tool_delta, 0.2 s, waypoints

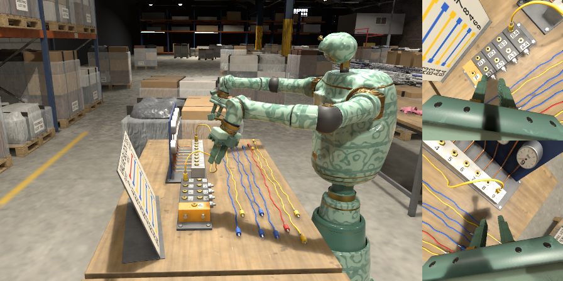R 22 414 1864, -35 94 -5, -78 -26 56, 24. L 17 412 1139, -37 93 4, 72 26 64, 24. Base. Camera 610, 0 28 96, 100 -1 0

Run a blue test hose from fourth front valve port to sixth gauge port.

R484482505503486487500 L463493497497486514499 B500500500
